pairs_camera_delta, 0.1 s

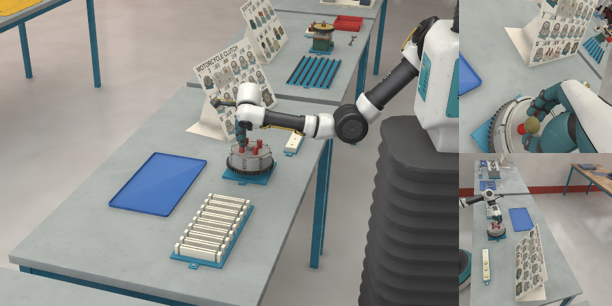R 39 -42 2065, -1 89 46, -3 -46 89, 25, tips 15 26 124, 24 66 126, 5 66 125, -10 42 56, -22 42 51. Base. Camera 1054, 1 -88 -47

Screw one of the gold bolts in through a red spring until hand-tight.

position x=+1 y=+0 z=+0 rotation rx=+0.7 ry=-27.0 rz=-14.3 grip=-1 thumb thumb_x=+0 thumb_y=+0 thumb_z=+0 index index_x=+0 index_y=+0 index_z=+0 middle middle_x=+0 middle_y=-1 middle_z=+1 ring ring_x=+0 ring_y=+0 ring_z=+0 little little_x=+0 little_y=+0 little_z=+0 | base forward=+0 left=+0 turn_left=+0.0
